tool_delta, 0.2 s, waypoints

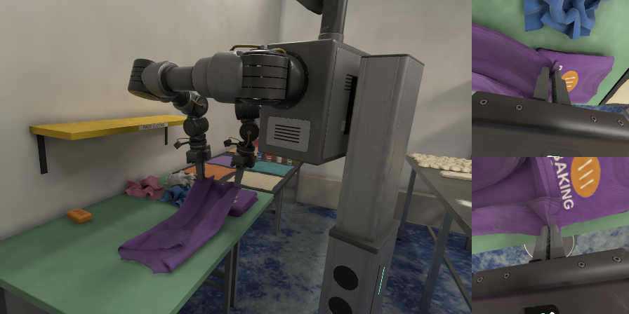R 25 334 990, -16 99 6, 40 1 92, 3. L -120 336 1052, 11 99 12, 39 -15 91, 7. Base. Camera 467, 1 23 97, 100 -6 0

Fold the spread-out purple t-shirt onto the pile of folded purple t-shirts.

R493523489500500499502 L492522494499500499499 B500500500
